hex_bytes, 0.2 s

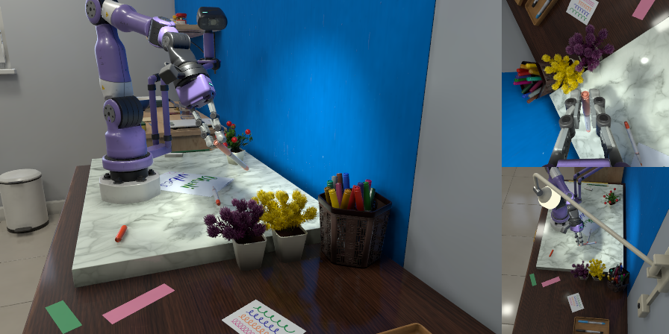R -69 144 701, 37 84 -39, -88 45 13, 10. Camera 330, 0 28 96, 100 0 0

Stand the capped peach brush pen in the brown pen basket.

85457373E97694D49CFFF
